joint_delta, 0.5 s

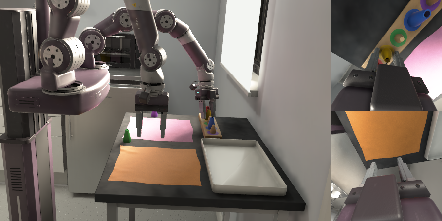R joints 11 10 31 121 0 19 -101, 334 -243 1005, 0 0 -100, 100 0 0, 59. L joints 14 56 21 63 23 38 -93, 567 259 902, 12 -22 -97, -87 -49 1, 41. Torso joints 795. Base. Camera 376 -1165 1373, 0 95 -31, 100 2 5

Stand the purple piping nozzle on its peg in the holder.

R501499500501500499499500 L499464500522493512509500 B500500500
